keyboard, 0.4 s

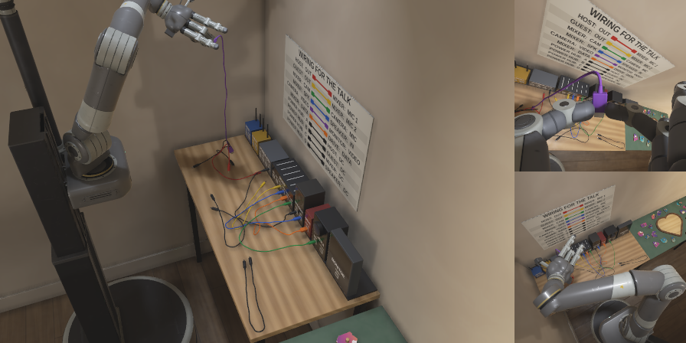R -168 700 1552, 80 60 -5, 34 -52 -78, 12, tips 0 -19 158, 30 107 171, 0 16 161, -30 101 174. Base. Camera 1382, -1 64 77, 100 1 0

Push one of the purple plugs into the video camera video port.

> r3 x12
